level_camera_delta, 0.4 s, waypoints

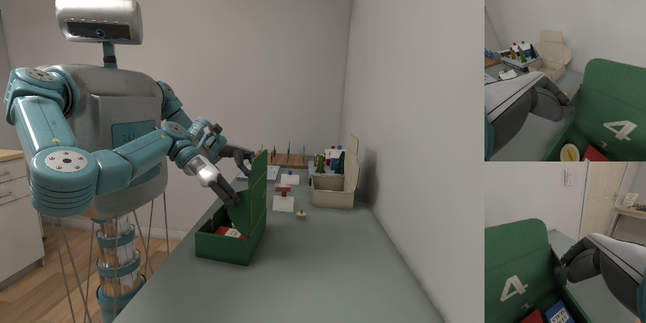R -21 238 622, 62 76 18, 29 -1 -96, 0, tips 19 40 124, 21 58 126, 4 51 124. L 37 237 810, 41 76 -50, -78 0 -63, 0, tips 17 -39 124, 18 -55 127, 4 -51 123. Base. Camera 412, 0 23 97, 100 -1 0

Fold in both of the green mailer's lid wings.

R474526517501497501500t499515493i499484495m500498499 L470527502500502501501t500483493i502519492m500500500 B500500500
